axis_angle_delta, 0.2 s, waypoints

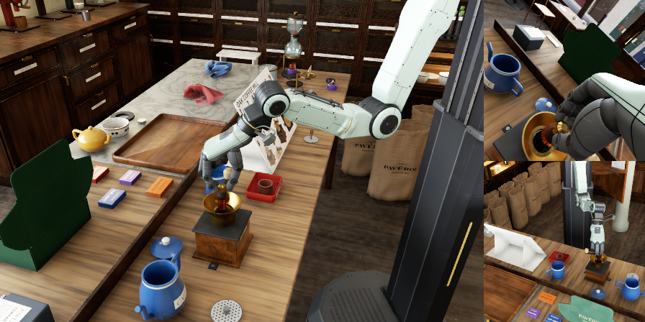R 639 122 219, 1 1 -100, 99 -11 1, 17, tips 19 37 149, 31 73 150, 8 72 149, -13 52 67. Base. Camera 697 994 817, -11 -85 -52, -99 13 0

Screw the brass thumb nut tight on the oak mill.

position: 0.1 0.0 0.0; rotation: 0.00 0.00 -1.00 16.5; gripper: 0.2; thumb: 0.2 1.5 -0.4; index: -0.2 -0.7 -0.2; middle: 0.1 -0.6 -0.2; ring: 0.0 0.0 0.0
base: 0.0 0.0 0.0
